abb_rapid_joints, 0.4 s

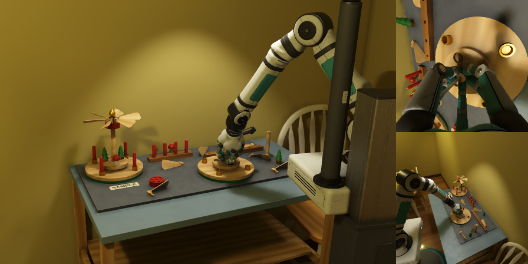R joints -42 30 117 -61 20 -47, 524 316 78, 47 2 -88, -72 59 -38, 17, tips 0 -18 147, 15 -5 147, 9 13 144, -9 13 147, -17 -5 147. Torso joints 647. Base. Camera -1119 811 772, 92 -21 -33, -22 -98 2
MoveAbsJ [-41.9,30.3,116.9,-60.7,20.4,-46.9], vmax, fine, tool0;
g_MoveTo 16.9;
Set_thumb [0.0,-18.3,146.7];
Set_index [15.2,-5.4,146.6];
Set_middle [8.9,12.6,143.9];
Set_ring [-8.7,12.9,146.7];
Set_little [-17.0,-5.2,146.8];
Set_torso [646.8];
Set_base [0.0,0.0,0.0];

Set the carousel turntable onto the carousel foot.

MoveAbsJ [-42.1,30.2,117.0,-61.3,20.5,-46.2], vmax, fine, tool0;
g_MoveTo 20.5;
Set_thumb [0.0,-20.0,146.9];
Set_index [16.0,-5.1,146.5];
Set_middle [10.0,13.8,144.1];
Set_ring [-10.0,13.6,147.0];
Set_little [-17.7,-5.1,146.7];
Set_base [-0.2,-0.2,0.0];
